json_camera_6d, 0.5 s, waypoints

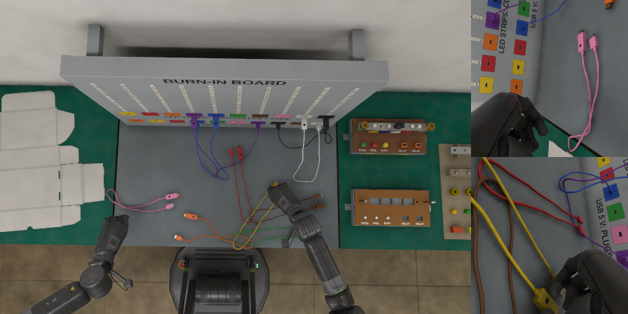R 171 128 1267, 22 -24 95, -83 -55 6, 5, tips 18 33 106, 18 62 107, 6 44 66, -9 40 59, -21 40 54. L -405 225 1143, -47 -23 85, -59 80 -11, 17, tips 17 -25 106, 17 -69 108, 6 -43 74, -10 -40 66, -22 -39 60. Base. Camera 1275, 1 -13 -99
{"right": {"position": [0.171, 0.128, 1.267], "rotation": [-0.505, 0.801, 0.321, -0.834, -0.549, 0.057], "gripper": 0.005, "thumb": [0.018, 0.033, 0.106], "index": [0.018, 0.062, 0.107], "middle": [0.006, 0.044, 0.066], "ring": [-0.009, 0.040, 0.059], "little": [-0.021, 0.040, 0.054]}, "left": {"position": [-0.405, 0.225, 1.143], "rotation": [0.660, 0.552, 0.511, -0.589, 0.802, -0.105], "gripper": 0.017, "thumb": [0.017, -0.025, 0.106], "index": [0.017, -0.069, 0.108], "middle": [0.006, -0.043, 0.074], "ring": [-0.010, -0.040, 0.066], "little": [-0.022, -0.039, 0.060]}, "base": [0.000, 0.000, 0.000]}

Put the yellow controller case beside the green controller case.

{"right": {"position": [0.179, 0.162, 1.229], "rotation": [-0.663, 0.671, 0.333, -0.686, -0.722, 0.088], "gripper": 0.000, "thumb": [0.018, 0.037, 0.104], "index": [0.019, 0.056, 0.106], "middle": [0.006, 0.045, 0.063], "ring": [-0.010, 0.041, 0.056], "little": [-0.021, 0.041, 0.051]}, "left": {"position": [-0.404, 0.225, 1.143], "rotation": [0.659, 0.552, 0.511, -0.589, 0.801, -0.106], "gripper": 0.017, "thumb": [0.017, -0.025, 0.107], "index": [0.017, -0.069, 0.108], "middle": [0.007, -0.044, 0.074], "ring": [-0.010, -0.040, 0.066], "little": [-0.021, -0.039, 0.060]}, "base": [0.000, 0.000, 0.000]}
